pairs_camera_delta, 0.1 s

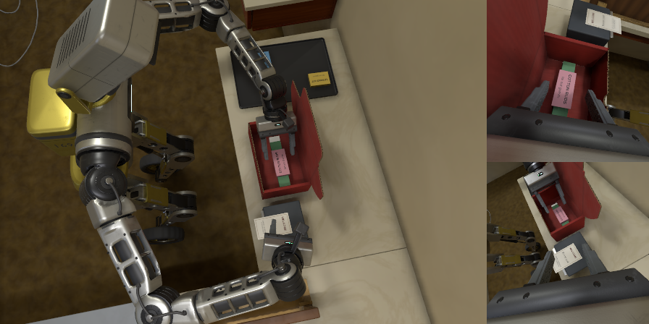R 109 163 995, 9 -39 92, 99 11 -4, 54. L 108 -28 1192, 13 85 51, -98 18 -5, 70. Base. Camera 1204, -1 -32 -95

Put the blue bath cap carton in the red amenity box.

R: position x=+0 y=+0 z=+0 | L: position x=-13 y=-39 z=-9 rotation rx=+3.0 ry=-1.1 rz=-0.2 | base forward=+0 left=+0 turn_left=+0.0
